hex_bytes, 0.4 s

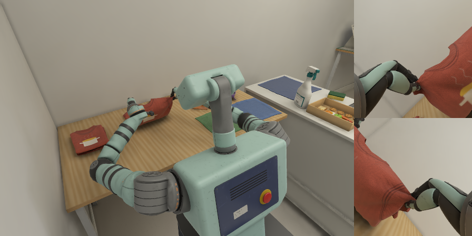R -51 582 1115, -45 77 45, -54 -64 54, 0, tips 13 32 105, 18 43 106, 3 37 105. L -271 561 975, -29 74 60, 33 67 -67, 0, tips 12 -31 105, 18 -43 106, 3 -39 106. Base. Camera 1523, -2 55 84, 100 4 0

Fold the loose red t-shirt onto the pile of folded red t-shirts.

7B28CD8A9800800800FFF8008008008008008008008008007F17368AB800800800FFF8008008008008008008008008006D6800800
